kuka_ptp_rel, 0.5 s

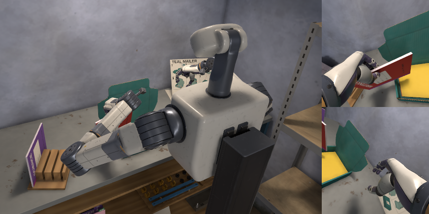R joints 30 47 -12 99 65 -65 -13, 613 -314 1156, 23 13 -96, 84 48 27, 47, tips 15 16 125, 24 77 125, 7 78 126, -10 40 66, -21 39 59. L joints 42 33 -56 118 8 -92 82, 561 121 1104, 26 -12 -96, -91 -35 -21, 1, tips 15 -38 124, 25 -53 126, 3 -54 124, -10 -42 56, -22 -42 51. Torso joints 878. Base. Camera -527 625 1923, 69 -49 -54, -53 -84 8

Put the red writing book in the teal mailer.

R: GRIP(47.6)
L: PTP_REL {A1 5.69, A2 -12.16, A3 -6.33, A4 -15.02, A5 -1.98, A6 11.90, A7 -6.75}
L: GRIP(0.4)
L: SET_index({index_x -0.1, index_y 0.9, index_z -1.7})
L: SET_ring({ring_x 0.4, ring_y -1.1, ring_z -0.7})
